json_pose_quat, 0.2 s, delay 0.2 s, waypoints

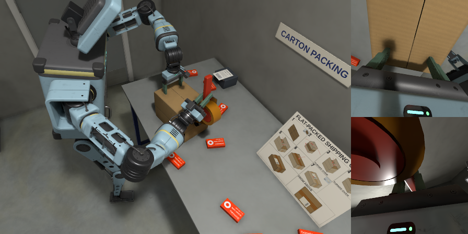R 557 -183 333, 75 48 45, -49 87 -12, 22. L 429 19 206, 0 0 -100, -86 -51 0, 95. Base. Camera 280 -916 1066, 12 64 -76, 99 -15 2
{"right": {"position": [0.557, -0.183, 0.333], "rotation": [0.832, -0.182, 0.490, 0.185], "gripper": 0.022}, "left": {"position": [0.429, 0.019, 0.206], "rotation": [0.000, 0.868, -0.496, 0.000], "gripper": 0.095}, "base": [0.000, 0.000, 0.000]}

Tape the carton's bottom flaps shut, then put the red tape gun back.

{"right": {"position": [0.556, -0.178, 0.366], "rotation": [0.833, -0.175, 0.489, 0.190], "gripper": 0.000}, "left": {"position": [0.429, 0.020, 0.199], "rotation": [0.001, 0.868, -0.497, -0.002], "gripper": 0.096}}
